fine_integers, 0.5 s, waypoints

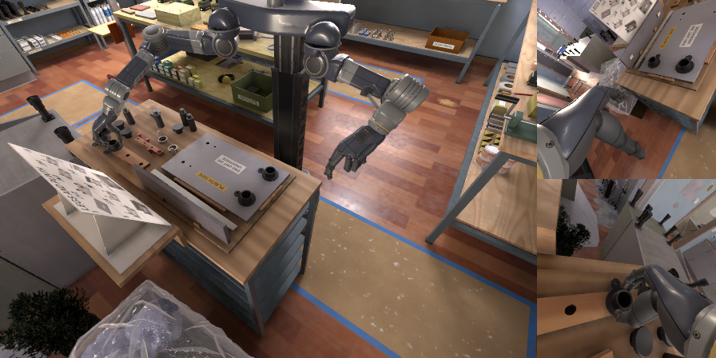R 584 -507 913, 0 0 -100, 73 -69 0, 44, tips 15 17 124, 24 76 126, 6 76 125, -10 40 66, -21 39 60. L 449 439 1068, 0 0 -100, -79 62 0, 96, tips 15 12 123, 23 -106 124, 6 -106 125, -10 -40 66, -22 -39 60. Base. Camera 1001 509 1605, -57 -34 -75, -48 88 -4
58405,-50652,91294,28828,12438,32,4411,1542,1702,12431,2404,7601,12555,645,7625,12514,-984,4047,6581,-2133,3876,5963,44947,43938,106822,13739,-28212,-22,9600,1514,1229,12299,2323,-10556,12428,596,-10618,12530,-970,-3991,6611,-2157,-3941,5953,0,0,0

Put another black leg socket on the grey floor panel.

58412,-50629,90963,28814,12444,39,1988,1499,2535,12390,2404,6660,12557,644,6840,12516,-986,4045,6591,-2059,3890,5910,44933,43924,106833,13738,-28214,-19,9600,1507,1201,12308,2308,-10566,12423,600,-10620,12530,-975,-4016,6635,-2063,-3879,5917,-20,-3,0
